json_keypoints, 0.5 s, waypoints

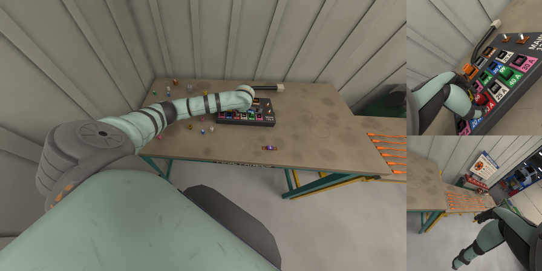R 357 -473 377, 0 0 -100, 91 -42 0, 81, tips 13 -10 103, 18 89 104, 3 90 105. L 554 186 63, 1 1 -100, -90 -44 -1, 21, tips 13 -16 104, 13 -62 105, 5 -37 61. Base. Camera 73 40 576, 44 33 -83, 57 -82 -3
{"right": {"points": [356.4, -473.2, 496.6, 310.9, -451.8, 376.5, 402.1, -494.3, 376.6], "thumb": [12.6, -10.3, 103.3], "index": [17.8, 89.0, 104.3], "middle": [3.4, 89.6, 105.3]}, "left": {"points": [553.5, 184.4, 183.3, 535.8, 176.7, 63.1, 572.4, 194.8, 63.5], "thumb": [12.8, -16.1, 104.1], "index": [12.5, -62.5, 105.4], "middle": [5.4, -36.5, 60.8]}, "base": [0.0, 0.0, 0.000]}

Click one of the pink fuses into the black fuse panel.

{"right": {"points": [356.3, -473.2, 496.5, 311.0, -451.8, 376.4, 402.2, -494.3, 376.5]}, "left": {"points": [542.9, 200.0, 221.2, 524.0, 195.9, 101.0, 563.8, 207.2, 101.5], "thumb": [12.9, -15.6, 104.0], "index": [12.4, -62.2, 105.5], "middle": [5.4, -36.8, 61.2]}, "base": [-0.1, 0.0, 0.000]}
